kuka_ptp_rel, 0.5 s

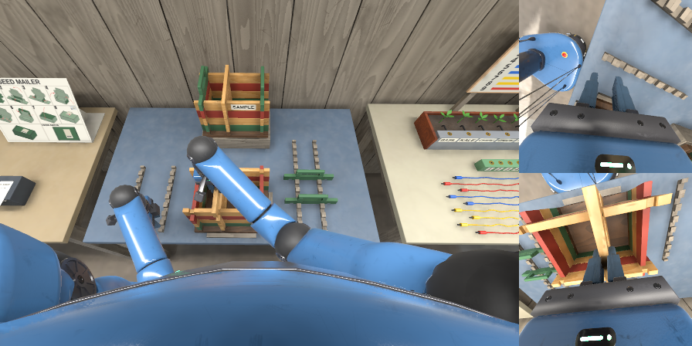R joints -47 24 84 0 -108 47, 420 144 247, -1 0 -100, 1 100 0, 13. L joints 32 -7 100 0 -93 -107, 346 385 117, 0 0 -100, 96 27 0, 29. Torso joints 840. Base. Head 0 62. Camera 95 1 967, 47 0 -88, 0 -100 0

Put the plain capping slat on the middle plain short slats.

R: PTP_REL {A1 -0.10, A2 0.06, A3 -1.52, A4 -0.03, A5 1.43, A6 0.09}
R: GRIP(0.0)
L: PTP_REL {A1 0.16, A2 0.11, A3 -0.24, A4 0.04, A5 0.10, A6 -0.15}
